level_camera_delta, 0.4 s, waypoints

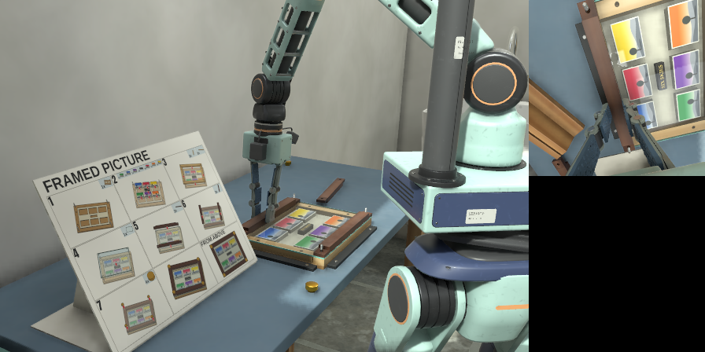R 7 466 1258, -4 100 -7, 87 0 -49, 23. Base. Camera 516, 1 29 96, 100 -2 0

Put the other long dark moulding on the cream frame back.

R502500498498500502490 B500500500
